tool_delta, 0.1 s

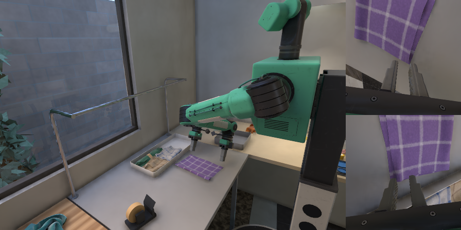R 99 678 1159, -26 89 -38, -52 -46 -72, 21. L 271 677 1021, -27 88 -38, 52 47 72, 20. Base. Camera 730, -2 34 94, 100 5 0

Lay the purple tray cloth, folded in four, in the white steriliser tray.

R507501491503496507501 L502490496497503508503 B500500500
